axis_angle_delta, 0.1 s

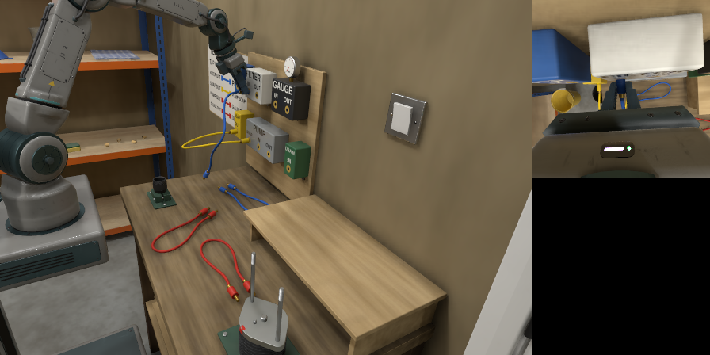R 666 156 338, 46 -1 -89, -3 -100 -1, 15. Camera 128 -888 582, 47 77 -43, 86 -51 5

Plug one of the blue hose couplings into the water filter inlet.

position: -0.3 0.0 0.1; rotation: -0.12 0.99 -0.11 0.2; gripper: 0.0
